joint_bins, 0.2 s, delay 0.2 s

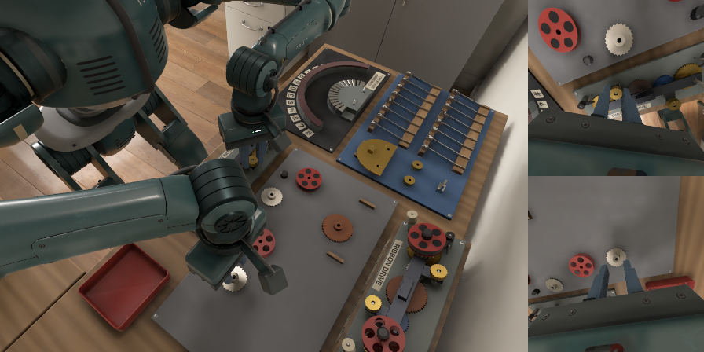R joints 113 36 -114 98 -73 78 -123, 472 -164 57, 0 0 -100, -1 -100 0, 27. L joints 92 24 -90 113 93 -91 54, 364 40 36, 0 0 -100, -58 -82 0, 20. Torso joints 263. Base. Camera 604 -290 550, -31 49 -81, 82 57 2

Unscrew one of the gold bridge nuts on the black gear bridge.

128 128 128 128 128 128 128 62 130 128 125 128 129 131 201 0 129 128 128 128
